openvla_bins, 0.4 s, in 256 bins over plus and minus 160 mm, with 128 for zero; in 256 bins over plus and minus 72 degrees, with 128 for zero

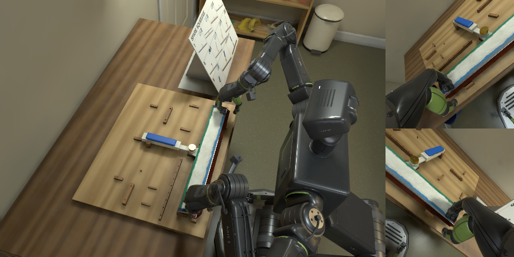R 141 -67 1173, 13 64 76, -97 -7 22, 26, tips 15 26 124, 23 66 125, 6 66 125, -10 40 66, -21 39 59. L 31 239 933, 13 65 75, 92 20 -33, 26, tips 15 -26 124, 23 -66 125, 6 -67 124, -10 -40 66, -22 -39 60. Base. Camera 945, 4 -61 -79

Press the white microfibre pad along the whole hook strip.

120 142 102 128 128 128 77 128 128 128 128 128 128 128 127 128 128 128 128 128 128 128 129 118 124 128 128 128 76 128 128 128 128 128 128 128 128 128 128 128 128 128 128 128 128 128 128
